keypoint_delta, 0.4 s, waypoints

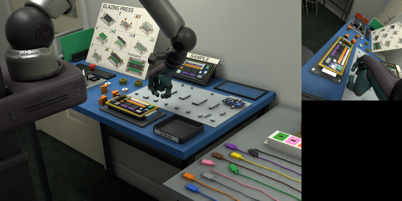R -12 571 1244, 1 100 -7, -63 6 78, 4, tips 18 33 107, 18 61 108, 7 43 75, -10 40 66, -21 39 60. Base. Camera 617, -3 42 91, 100 8 0

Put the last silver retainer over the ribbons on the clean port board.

R620519445497501502493499511t500500500i500500500m500500500r500500500l500500500
